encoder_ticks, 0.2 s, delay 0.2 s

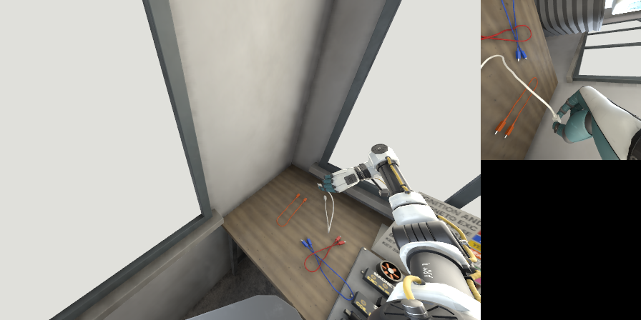R joints 28 57 60 105 -100 -145, 462 -505 194, 64 27 -72, -40 92 0, 1, tips 15 36 124, 16 59 126, 7 45 64, -10 42 57, -22 41 52. Torso joints 445. Base. Camera 91 -28 739, 75 -20 -63, -25 -97 0
2363,2700,2728,3239,914,402,1,15,36,124,16,59,126,7,45,64,-10,42,57,-22,41,52,445,0,0,2048

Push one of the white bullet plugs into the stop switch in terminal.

2362,2701,2731,3241,915,404,0,17,42,122,17,51,123,7,45,64,-11,43,56,-22,41,51,442,0,0,2048
